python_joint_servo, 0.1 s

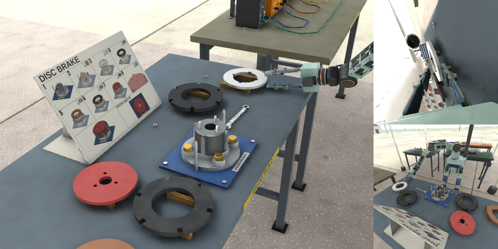R joints 60 83 15 61 -81 -51 122, 673 -455 43, 97 5 -23, -23 -1 -97, 36. Torso joints 396. Base. Camera 274 969 758, 41 -74 -53, -88 -47 -3
arm.servo_j([1.043, 1.451, 0.259, 1.066, -1.408, -0.890, 2.136])
arm.gripper.move(0.036)
torso.move(0.396)
base.move(0.000, 0.000, 0.000)

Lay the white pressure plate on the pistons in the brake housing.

arm.servo_j([1.019, 1.474, 0.262, 1.021, -1.400, -0.870, 2.152])
